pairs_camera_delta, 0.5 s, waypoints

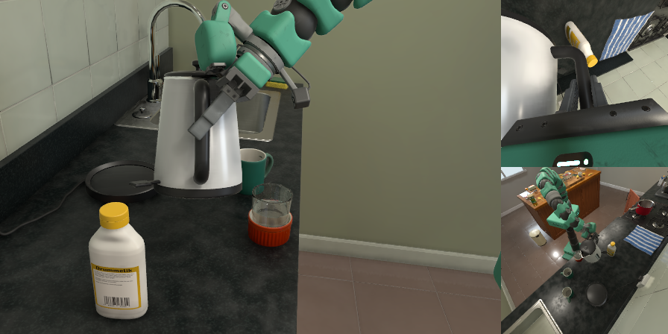R -75 -55 635, -65 76 -4, 19 11 -98, 22. Camera 512, 6 -89 -44

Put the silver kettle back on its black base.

position x=-133 y=-33 z=+141 rotation rx=+16.3 ry=-3.7 rz=+1.7 grip=-22
